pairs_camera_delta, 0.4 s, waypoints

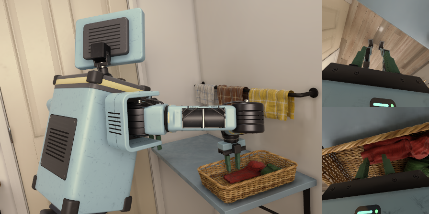R 317 264 1129, 12 98 16, 94 -16 31, 36. L -24 196 1289, 13 98 18, 58 7 -81, 49. Base. Camera 1352, -13 -98 -17

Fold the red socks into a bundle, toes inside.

R: position x=+3 y=+34 z=+10 rotation rx=+0.4 ry=-0.5 rz=-0.1 | L: position x=+0 y=+0 z=+0 | base forward=+0 left=+0 turn_left=+0.0
